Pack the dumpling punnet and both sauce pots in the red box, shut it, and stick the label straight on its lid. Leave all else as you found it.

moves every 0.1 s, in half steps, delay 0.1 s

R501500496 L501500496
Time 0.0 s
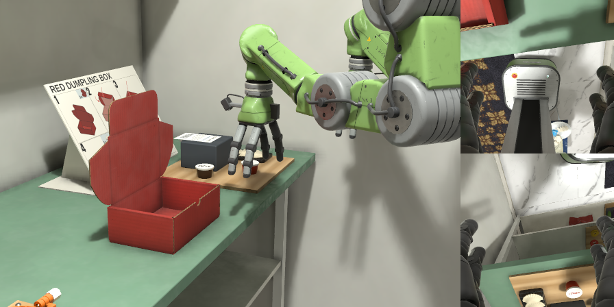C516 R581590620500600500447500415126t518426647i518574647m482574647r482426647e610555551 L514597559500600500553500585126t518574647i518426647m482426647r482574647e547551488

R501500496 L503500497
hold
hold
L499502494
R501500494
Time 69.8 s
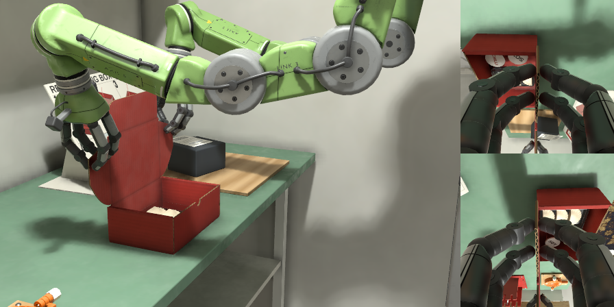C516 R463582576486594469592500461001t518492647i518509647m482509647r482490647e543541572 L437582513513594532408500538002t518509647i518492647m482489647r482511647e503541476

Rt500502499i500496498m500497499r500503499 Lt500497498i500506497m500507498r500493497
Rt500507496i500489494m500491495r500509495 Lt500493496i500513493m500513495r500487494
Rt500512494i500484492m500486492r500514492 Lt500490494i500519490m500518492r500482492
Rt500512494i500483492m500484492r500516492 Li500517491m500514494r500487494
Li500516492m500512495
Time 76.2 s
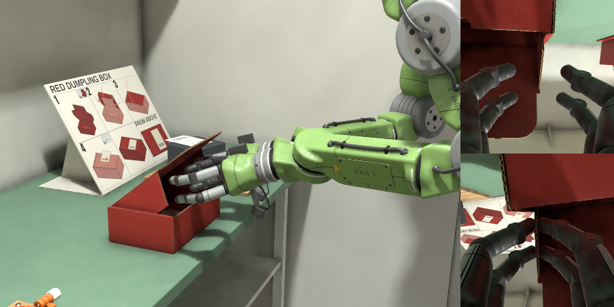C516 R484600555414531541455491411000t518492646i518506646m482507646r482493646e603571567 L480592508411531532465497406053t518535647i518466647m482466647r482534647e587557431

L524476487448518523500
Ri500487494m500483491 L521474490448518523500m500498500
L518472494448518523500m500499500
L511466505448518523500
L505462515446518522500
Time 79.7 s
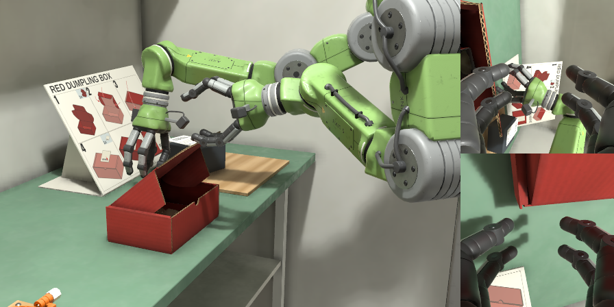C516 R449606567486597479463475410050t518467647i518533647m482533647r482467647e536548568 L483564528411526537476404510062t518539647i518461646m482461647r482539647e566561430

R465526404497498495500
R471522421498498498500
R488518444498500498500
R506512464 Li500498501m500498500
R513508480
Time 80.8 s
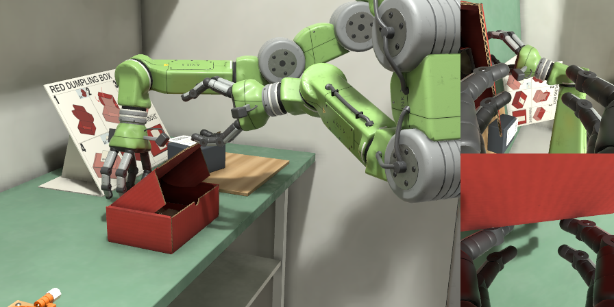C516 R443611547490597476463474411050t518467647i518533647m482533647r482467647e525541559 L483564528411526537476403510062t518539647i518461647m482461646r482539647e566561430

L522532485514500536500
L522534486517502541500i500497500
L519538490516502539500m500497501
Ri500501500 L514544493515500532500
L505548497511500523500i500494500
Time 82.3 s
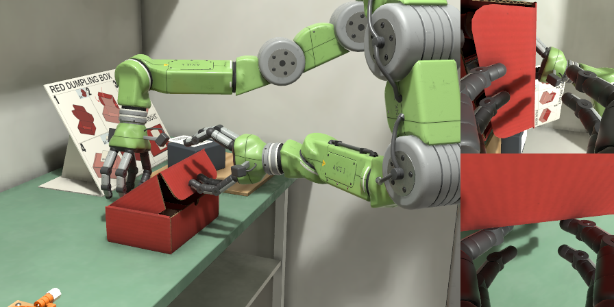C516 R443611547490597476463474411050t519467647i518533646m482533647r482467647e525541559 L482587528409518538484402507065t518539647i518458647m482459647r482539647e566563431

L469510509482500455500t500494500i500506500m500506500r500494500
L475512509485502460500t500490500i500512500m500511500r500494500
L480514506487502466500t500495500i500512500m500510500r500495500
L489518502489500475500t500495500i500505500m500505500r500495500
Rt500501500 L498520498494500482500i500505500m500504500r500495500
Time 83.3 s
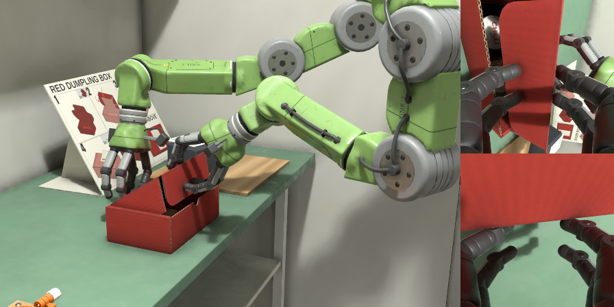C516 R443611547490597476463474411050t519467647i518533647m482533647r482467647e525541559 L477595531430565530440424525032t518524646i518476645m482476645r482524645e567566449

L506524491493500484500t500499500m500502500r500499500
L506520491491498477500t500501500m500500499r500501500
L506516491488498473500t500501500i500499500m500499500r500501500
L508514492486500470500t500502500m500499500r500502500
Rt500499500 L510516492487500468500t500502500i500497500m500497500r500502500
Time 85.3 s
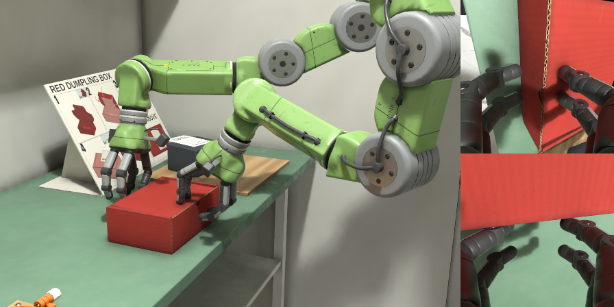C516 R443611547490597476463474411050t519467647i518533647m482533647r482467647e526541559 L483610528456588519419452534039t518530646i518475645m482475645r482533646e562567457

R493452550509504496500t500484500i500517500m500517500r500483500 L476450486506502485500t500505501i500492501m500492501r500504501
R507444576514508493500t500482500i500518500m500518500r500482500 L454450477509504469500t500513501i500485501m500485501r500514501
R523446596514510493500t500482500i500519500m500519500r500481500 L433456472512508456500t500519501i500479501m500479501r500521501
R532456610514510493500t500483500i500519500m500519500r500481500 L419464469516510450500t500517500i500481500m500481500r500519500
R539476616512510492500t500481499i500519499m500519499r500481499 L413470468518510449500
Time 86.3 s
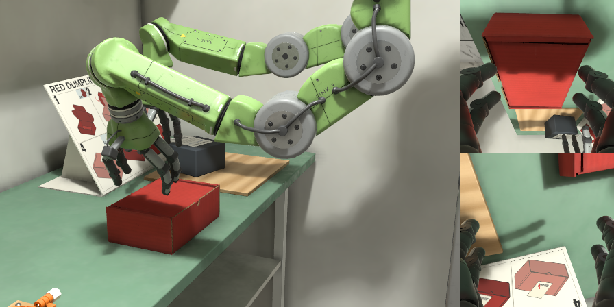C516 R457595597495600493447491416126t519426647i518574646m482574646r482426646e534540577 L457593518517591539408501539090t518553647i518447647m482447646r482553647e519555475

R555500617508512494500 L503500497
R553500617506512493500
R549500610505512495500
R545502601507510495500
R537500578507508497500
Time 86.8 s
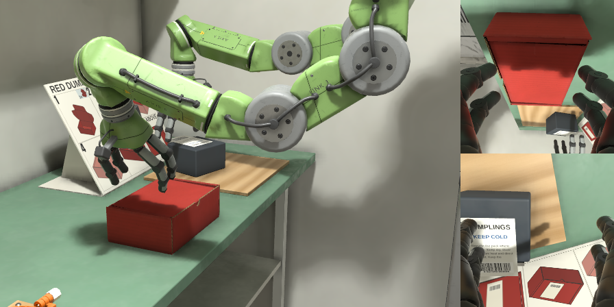C516 R469595625498600497439496421126t519426647i518574646m482574646r482426646e537539587 L457592518518590539408502540090t518553647i518447647m482447646r482553647e519555475

R529498554504506499500
R518498527
hold
R503500497502500498500
hold
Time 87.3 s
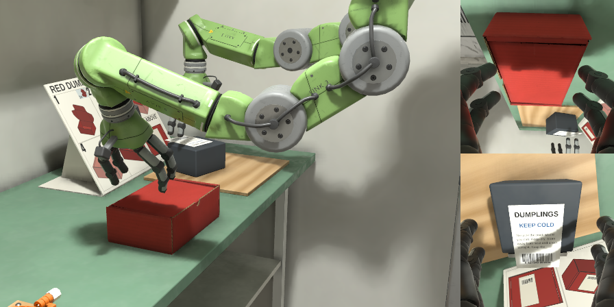C516 R475595639500600499436499424126t519426647i518574646m482574646r482426646e539538593 L457592518518590539408501540090t518553647i518447647m482447646r482553647e519555475

hold
R505500497 B500499501
R509498498500502500500 L502502500 B500499503
R513498499 L503500503500502500500 B501498505
R516500502500502500500 L501500504500504500500 B501497507
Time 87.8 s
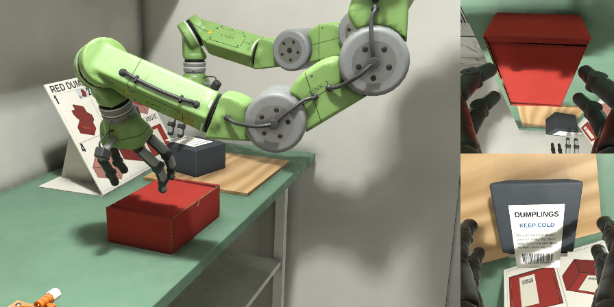C516 R475595638500600500435500424126t519426647i518574646m482574646r482426646e539538593 L457593518518590539408502539090t518553647i518447647m482447646r482553647e519555475

R519500504500504500500 L501502504500504500500 B502496510
R523502507500506500500 L502502509500504500500 B502495512
R525502508500506500500 L501500513500506500500 B503494514
R528504511500506500500 L500500516500506500500 B503493516
R532504513500506500500 L500502518500506500500 B503492518
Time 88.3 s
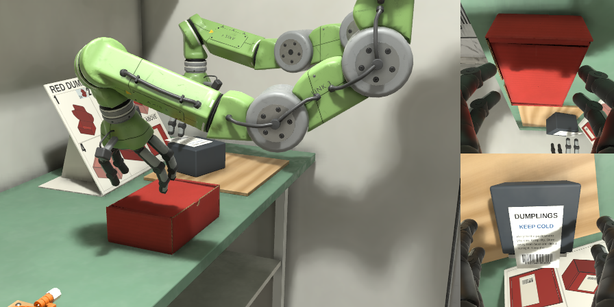C516 R475595638500600500435500424126t519426647i518574646m482574646r482426646e539539594 L457592517518590539408502540090t518553647i518447647m482447646r482553647e518554476

R533504516500508500500 L499502520500508500500 B503490519
R536502514498508498500 L501500521500508500500 B504489521
R538500513498508498500 L502498519500508500500 B504489522
R542500512500510500500 L504500517500510500500 B504488522
R547498511500510500500 L508498518500510502500 B504488522
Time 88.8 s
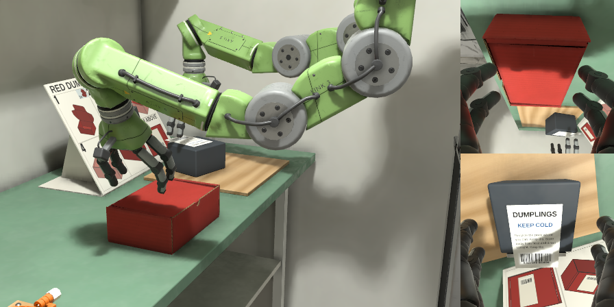C516 R474596638500600500436500423126t519426647i518574646m482574646r482426646e538542596 L456593517518590539408502539090t518553647i518447647m482447646r482553647e519553478

R548496513500510500500 L510496519500508502500 B504487523
R548498513500510500500 L508496520500510500500 B504487524
R548498513500510500500 L504498519500510500500 B504487524
R544500514500508498500 L504498519500510500500 B504488524
R542500514500508498500 L504500519500510500500 B505489524
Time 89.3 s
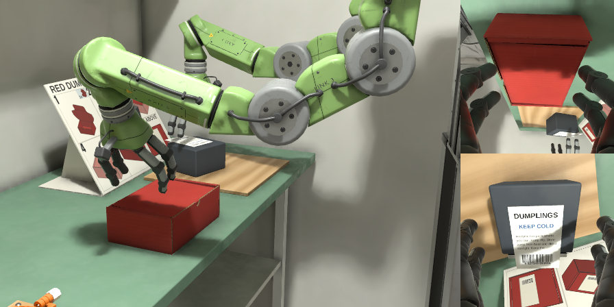C516 R475595638499600500435499424126t519426647i518574646m482574646r482426646e540547597 L457593518518591538408502540090t518553647i518447647m482447646r482553647e520552482

R543498510500510498500 L504500517500508500500 B505489524
R543498510500510500500 L502498517502508500500 B504489523
R541498509500508500500 L504498517502508500500 B504490522
R540498511500508500500 L507498516500508502500 B504491521
R537498510500508498500 L505500513500508500500 B503491519
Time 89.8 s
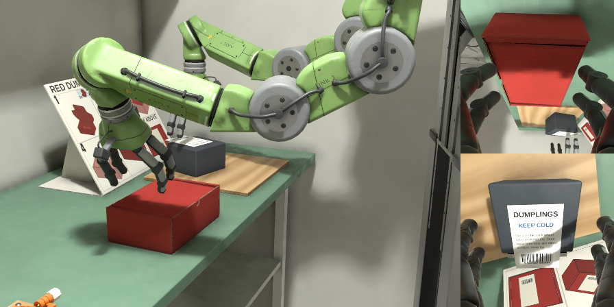C516 R475596638500600500436500424126t519426647i518574646m482574646r482426646e539549598 L457593518518590539408502540090t518553647i518447647m482447646r482553647e521551484

R533500510500508498500 L503498513500508500500 B503492518
R531498507500506500500 L503498513500506500500 B503492516
R527498506500506500500 L504498511500506500500 B503493515
R523498505 L504498509 B502494512
R519498504500504500500 L505498507500504500500 B502496510
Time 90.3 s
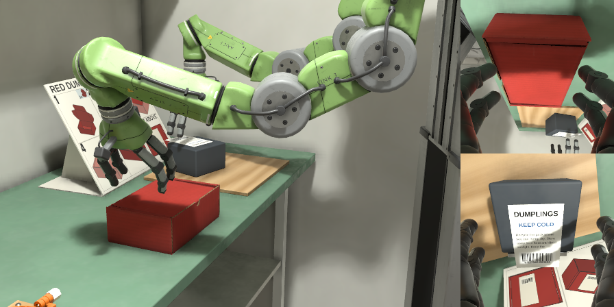C516 R475595638500600500435500424126t519426647i518574646m482574646r482426646e539550599 L457593518519591538408502540090t518553647i518447647m482447646r482553647e521550486

R516498504500504500500 L503498505 B501496508
R512498501 L502498500502502500500 B501497506
R508498500 L502500500 B501498504
hold
hold
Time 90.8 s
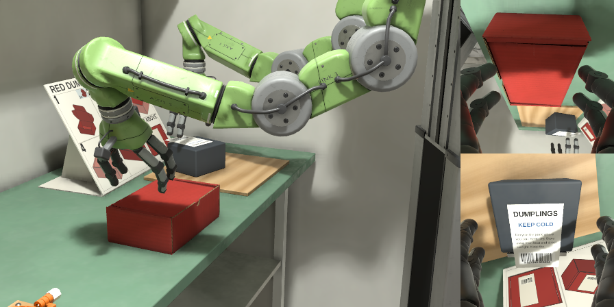C516 R474595638500600500436500423126t519426647i518574646m482574646r482426646e539551599 L457593518518590539408502539090t518553647i518447647m482447646r482553647e521550487

hold
hold
R507520497
R511540496
R511544496500502500500
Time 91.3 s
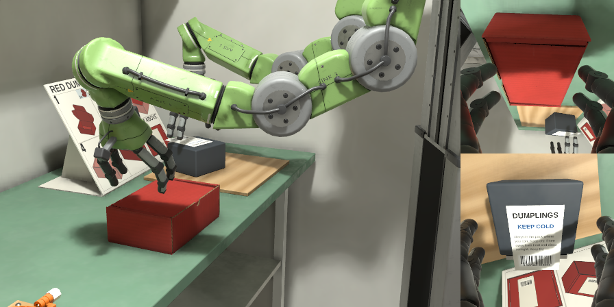C516 R475599638500600500436500423126t519426647i518574646m482574646r482426646e539551599 L457593518518590539408502539090t518553647i518447647m482447646r482553647e521550487

R507538495
R505534497
R502530498
R502516498
R502504498
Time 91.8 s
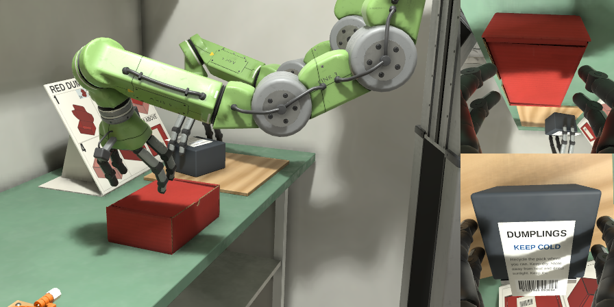C516 R476608638500600500435500424126t519426647i518574646m482574646r482426646e541556598 L457593518518590539408502539090t518553647i518447647m482447646r482553647e521550487

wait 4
R500496500
hold
hold
hold
Rt500506500i500494500m500494500r500506500
Rt500511500i500488500m500488500r500512500
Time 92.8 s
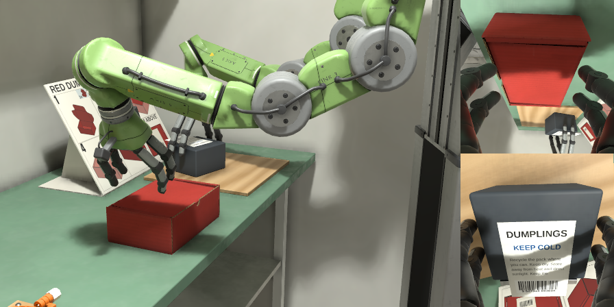C516 R476608638500600500435500424126t519426647i518574646m482574646r482426646e541556598 L457593518518590539408502539090t518553647i518447647m482447646r482553647e521550487

Rt500512500i500488500m500488500r500512500
Rt500509500i500496500m500495500r500505500
Rt500502502i500492503m500493503r500508503
Rt500511503i500476504m500477504r500523504 L502498498
R502496498t500522504i500461503m500462503r500537503
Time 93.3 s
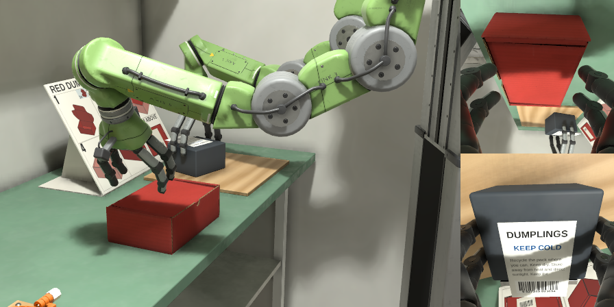C516 R476608638500600500435500424117t519434647i518566646m482566647r482434647e541556598 L457593518518590539408502539090t518553647i518447647m482447646r482553647e521550487

Rt500525504i500459502m500460502r500540502
Rt500525503i500460501
hold
Rt500524503
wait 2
R508492508500492500500
R514488520500484500500
R521488532502476502500
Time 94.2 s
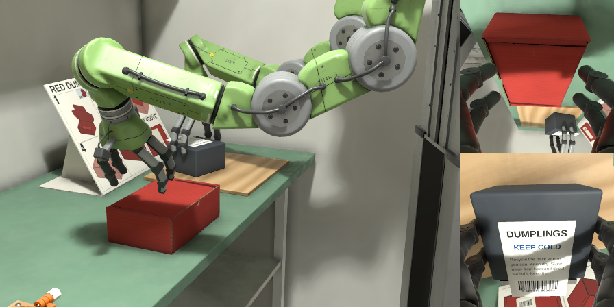C516 R476608638501600500437500423114t519435648i518565647m482565647r482436647e541556598 L457593518518590539408502539090t518553647i518447647m482447646r482553647e521550487

R525488545502472502500
R523488551502470502500
R521490550502470502500
R516496537502478502500
R511502525502488500500t500516502i500469503m500469503r500528502
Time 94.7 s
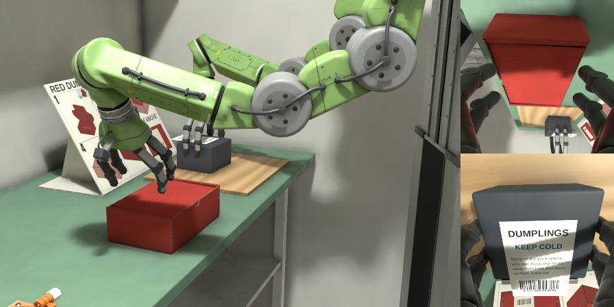C516 R481608646500600499457499410114t519436648i518566647m482566647r482437648e542555600 L457593517518590539408502539090t518553647i518447647m482447646r482553647e521550487

R506504518t500505501i500489502m500489502r500509501
R505504515502498500500t500498500i500499501m500499501r500498500
Rt500497500i500499501m500499501r500497500
Rt500495500i500498502m500498502r500496500
Rt500496500i500497502m500497502r500496500
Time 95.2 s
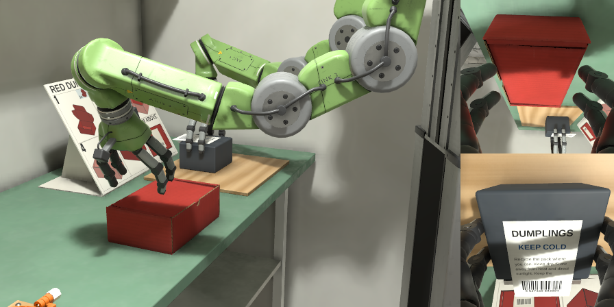C516 R482608648500600500462500408123t519436648i518574645m482574645r482436648e543555601 L456593517518590539408502539090t518553647i518447647m482447646r482553647e521550487

Rt500493500i500498503m500498503r500493500
Rt500494499m500496503r500493499
Rt499495499i500494504r500495499
Rt499498499i500492504m500492504r500497499
Ri500491504m500492504
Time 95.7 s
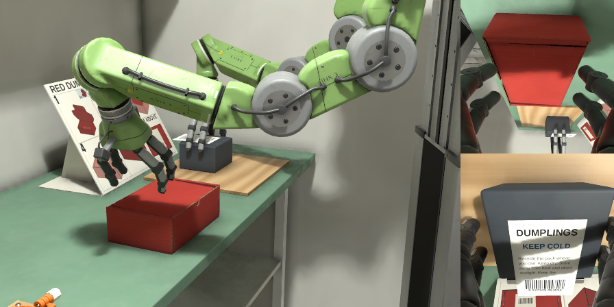C516 R483608649500600500462500407126t519427648i518579645m482579645r482428647e543555601 L457593517518590539408502539090t518553647i518447647m482447646r482553647e521550487

Rt500499499i500490504m500491504
Ri500489504m500490504
Ri500489505m500489504
Ri500488505
R503498507m500489504
R503476507i500488504
R502454509502504498500t500503500i500492502m500494502r500503500
R495448511503520495500t500509500i500497500m500498500r500508500
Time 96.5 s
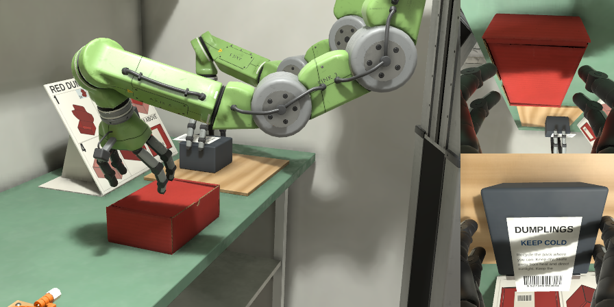C516 R482605649500600500462500408126t518426647i518575647m482574647r482427647e542554601 L456593517518590539408502539090t518553647i518447647m482447646r482553647e521550487

R490458510504536491500t500512500i500500499m500500499r500512500
R482474506505550489500t500511500i500504499m500503499r500511500
R480486508505556487500t500508500r500511500
R478492507505558487500t500506500r500511500
R476492507507558487500t500504500r500511500
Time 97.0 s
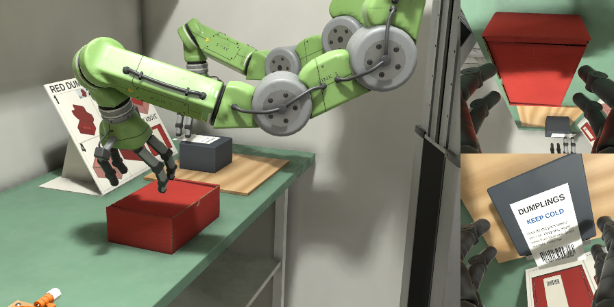C516 R478598652511599502426509433116t518442647i518574647m482574647r482444647e533548606 L457593518518590539408502539090t518553647i518447647m482447646r482553647e521550487

R478492507507560487500t500504500r500511500
R480492508505560487500t500503500r500511500
R480494508505558487500t500503500r500511500
R480494508507558487500t500503500r500504500
R478492507507558487500t500503500r500505500
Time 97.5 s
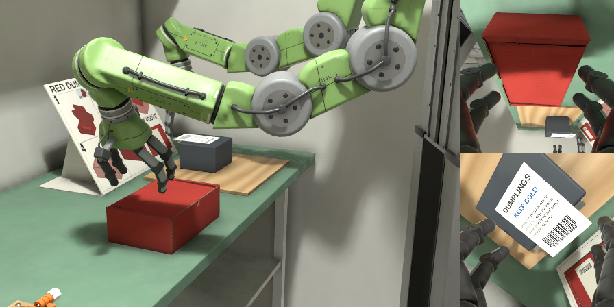C516 R472597654523597498405522476111t518447647i518574647m482574647r482459647e523544611 L457593518518590539408502539090t518553647i518447647m482447646r482553647e521550487

R478492507507558489500t500503500
R480492508507556489500t500503500
R482492508505554489500t500503500
R487492505504544491500t500503500
R491494502503530495500t500503500
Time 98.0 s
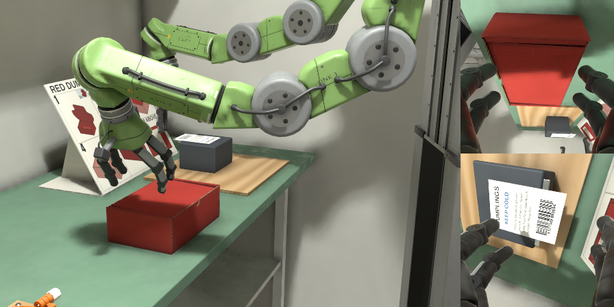C516 R467595656531594489409533526107t518451647i518574647m482574647r482462647e512536619 L457593518518590539408502539090t518553647i518447647m482447646r482553647e521550487

R498496500502516498500
Rt500502500
hold
hold
Rt500492500i500496501m500497501r500503499
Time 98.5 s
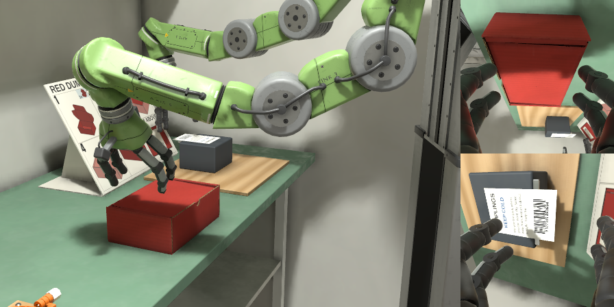C516 R466595657531594487413534536104t518454647i518574647m482574647r482462647e510534621 L457593518518590539408502539090t518553647i518447647m482447646r482553647e521550487

Rt500500501i500484504m500484504r500514497
Rt500496500i500495500m500495500r500499500
Rt500505500i500493499m500493499r500496501
Ri500495497m500495497
Ri500492498m500492498r500497500
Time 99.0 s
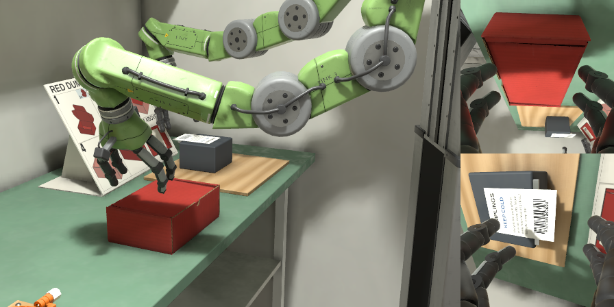C516 R466595657531594487413534536095t518452647i518564648m482564648r482464647e510534621 L457593518518590539408502539090t518553647i518447647m482447646r482553647e521550487

Rt500504499i500490499m500490499
Rt500505500i500489500m500488500
Rt500505500i500488500m500487500
Rt500504500i500488500m500487500
Rt500503500i500488500m500489500
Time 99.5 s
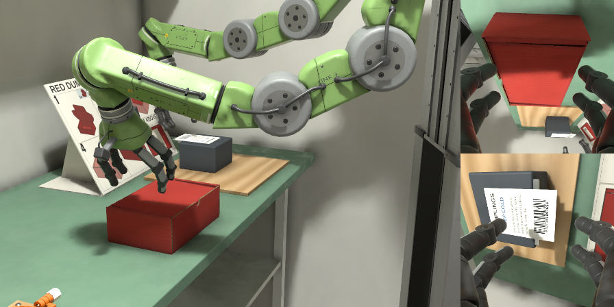C516 R466595657531594487413534536073t518459647i518548647m482547646r482462647e510534621 L457593518518590539408502539090t518553647i518447647m482447646r482553647e521550487

Rt500505499i500485499m500485499r500513498
Rt500500499i500499500m500499500r500499500
R503500495t500501500i500499500m500499500r500499500
R503514486t500499501r500493501
R503530480500502500500
